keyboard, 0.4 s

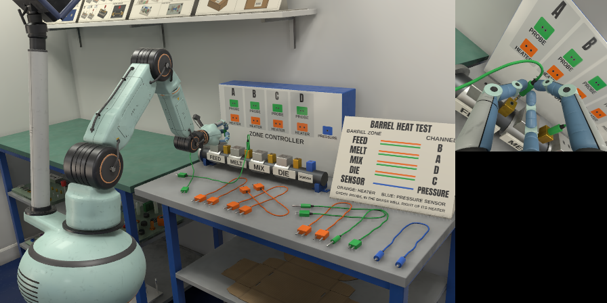R -43 478 1798, 54 10 84, 84 -17 -52, 12, tips 0 -15 146, 11 7 144, -11 7 145. Base. Camera 1443, -2 30 95, 100 7 0

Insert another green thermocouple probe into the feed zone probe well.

> d2 f12 k1 e1 j2 x12
